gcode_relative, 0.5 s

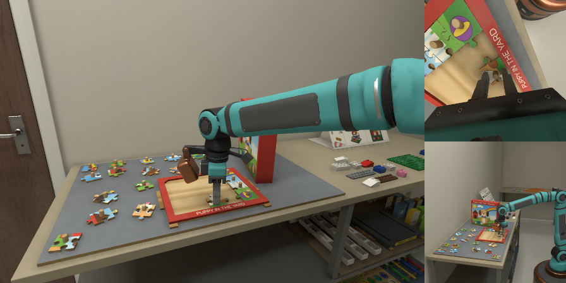R 514 413 35, 0 0 -100, -100 0 0, 28. Camera -70 429 400, 95 0 -31, 0 -100 1

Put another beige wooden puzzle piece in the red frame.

G91 G1 X50.3 Y27.2 Z28.0 A3.1 B0.0 C0.8 S28.3
